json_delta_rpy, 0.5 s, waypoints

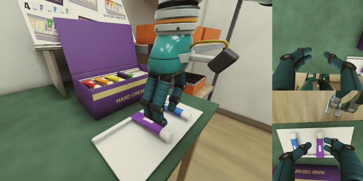R 342 -179 75, 3 -5 -100, -32 94 -6, 32, tips 0 -25 145, 12 24 147, -12 24 147. L 419 183 145, -1 0 -100, 32 -95 0, 31, tips 0 25 145, 12 -24 146, -12 -24 146. Base. Head -25 25. Camera 191 -39 214, 82 -38 -42, -42 -91 0

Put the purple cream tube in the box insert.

{"right": {"position": {"x": -7.5, "y": 0.6, "z": -8.7}, "rotation": {"roll": 0.1, "pitch": 0.0, "yaw": -0.3}, "thumb": {"thumb_x": 0.0, "thumb_y": 0.2, "thumb_z": 0.0}, "index": {"index_x": 0.0, "index_y": -0.6, "index_z": -0.1}, "middle": {"middle_x": 0.0, "middle_y": -0.1, "middle_z": -0.1}}, "left": {"thumb": {"thumb_x": 0.0, "thumb_y": 0.1, "thumb_z": 0.0}, "index": {"index_x": 0.0, "index_y": -0.2, "index_z": -0.3}, "middle": {"middle_x": 0.0, "middle_y": -0.1, "middle_z": -0.1}}, "base": {"forward": 0.1, "left": -0.1, "turn_left": 0.0}, "head": {"pan": 0.1, "tilt": 0.0}}
